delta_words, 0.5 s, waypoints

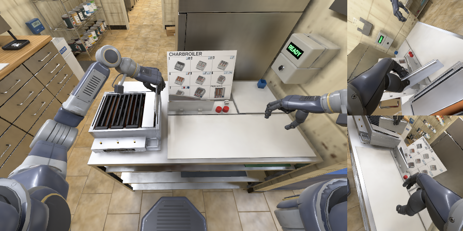R 400 409 294, 0 100 0, -65 0 76, 58, tips 15 11 125, 24 83 125, 6 84 125, -10 40 66, -21 39 59. L -74 408 461, 13 95 30, -99 14 1, 0, tips 15 -40 124, 24 -51 126, 7 -52 124, -10 -43 56, -22 -42 51. Base. Head 0 52. Camera 646, 0 79 61, 100 0 0

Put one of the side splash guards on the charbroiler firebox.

R left 1 tipaway 0 close 1t500500500i500500500m500499500r500500499l500500500 L left 2 down 8 near 1 ccw 2 tipleft 1 open 1t508451465i491528484m497519488r500500500l501501501 B500500500
